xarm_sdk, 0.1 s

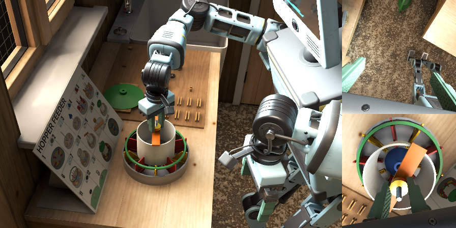R 509 -87 168, 0 0 -100, 84 54 0, 27. L 358 375 398, 0 0 -100, 0 -100 0, 110. Base. Camera 633 862 1082, -13 -73 -67, -99 15 4
right.set_servo_cartesian([508.8, -87.1, 168.1, 180.0, -0.2, 122.6])
right.set_gripper_position(209)
left.set_servo_cartesian([358.4, 375.3, 398.1, 180.0, -0.2, 0.1])
left.set_gripper_position(850)
base.move(0.0, 0.0, 0.0)

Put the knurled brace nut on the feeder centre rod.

right.set_servo_cartesian([509.6, -87.1, 168.2, 180.4, -0.8, 93.1])
right.set_gripper_position(2)
left.set_servo_cartesian([358.6, 375.6, 397.8, 180.0, -0.2, 0.1])
